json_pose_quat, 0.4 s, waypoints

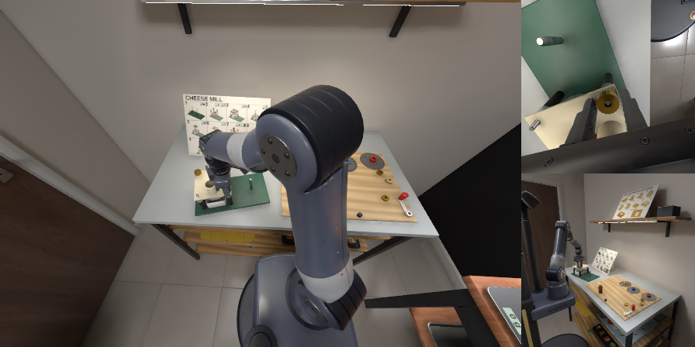R 376 295 124, 0 0 -100, -99 -15 0, 33. Base. Camera 16 157 680, 62 2 -78, 3 -100 0
{"arm": {"position": [0.376, 0.295, 0.124], "rotation": [0.001, 0.759, -0.652, 0.000], "gripper": 0.033}, "base": [0.000, 0.000, 0.000]}

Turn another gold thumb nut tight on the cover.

{"arm": {"position": [0.377, 0.295, 0.124], "rotation": [-0.001, 0.966, -0.258, -0.002]}}
